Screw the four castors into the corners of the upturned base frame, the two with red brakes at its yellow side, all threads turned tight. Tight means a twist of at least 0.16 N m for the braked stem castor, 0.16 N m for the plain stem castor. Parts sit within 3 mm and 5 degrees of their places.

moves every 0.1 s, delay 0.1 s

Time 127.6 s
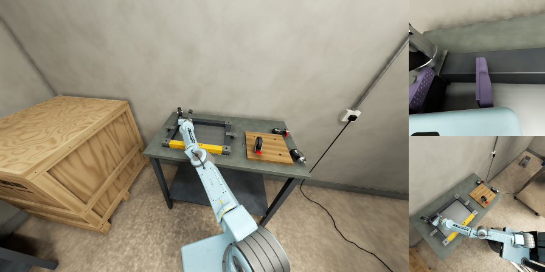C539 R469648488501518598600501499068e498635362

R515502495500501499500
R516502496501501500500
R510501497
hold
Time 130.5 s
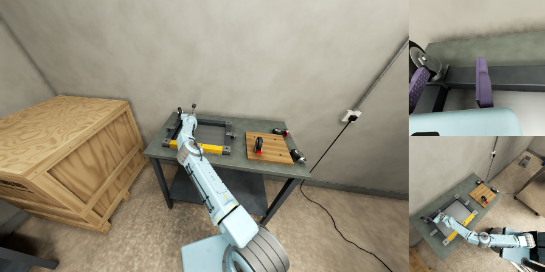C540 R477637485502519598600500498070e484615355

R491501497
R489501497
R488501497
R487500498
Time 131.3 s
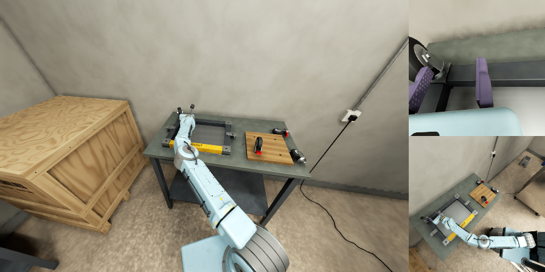C540 R475637483505519598600501495065e479620352

hold
hold
hold
hold
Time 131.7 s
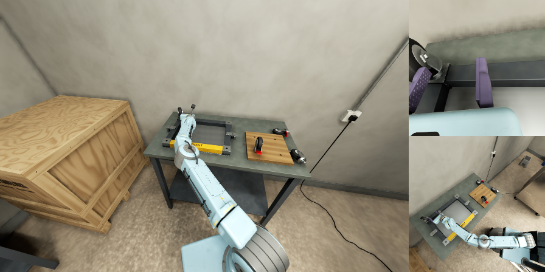C539 R476637484505519598600501495068e480619353

R505493495500501500497
R512488487500502501500
R516486481499504501500
R522487476496509502500
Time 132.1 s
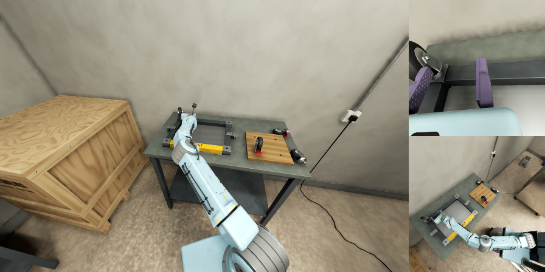C539 R480634480506519598600502494065e480610352

R530484468493516504500
R538480461491522505500e466495469
R543480456490527504500e470498471
R551483449489532503500e473502474
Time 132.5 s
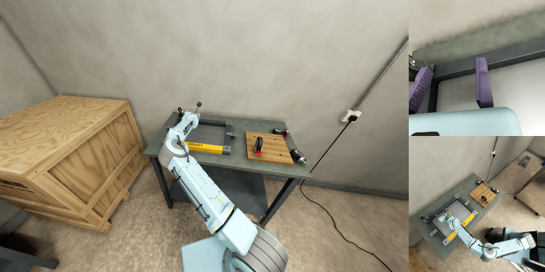C540 R492628467526530592596505471065e470601341

R550486446489531502500e479505479
R548495448489528500500e485507486
R548498448489526497500e488508488
R547498448490523495500e490509491
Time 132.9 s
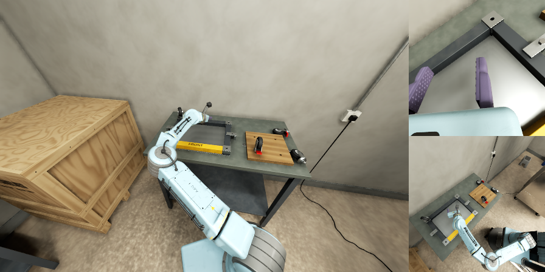C540 R514623443561543567574499433065e461601332

R547499448492521493500
R546499449494518490500
R545499450496515488500e489520492
R545502450498513487500e488529492
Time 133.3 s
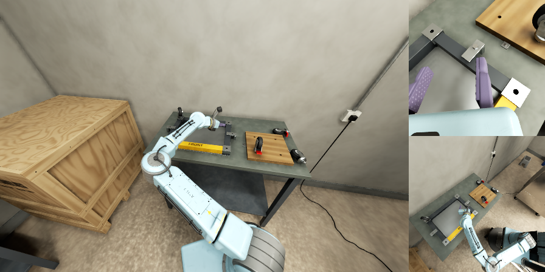C540 R534623421581541542552483416065e456604328

R544506451501510486500
R543514454503507485500
R541522456505505484500
R537528462506504485500e498566496
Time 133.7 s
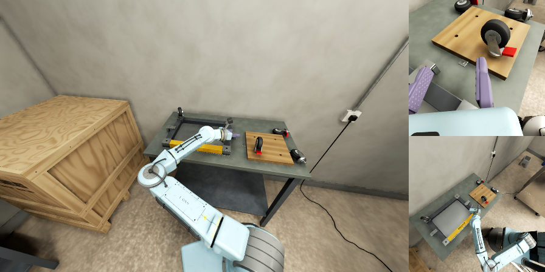C539 R552628400592522531536476410065e452618324

R535531467507502487500
R534527477506501490500
R531517489503500494500
R521509497501500497500
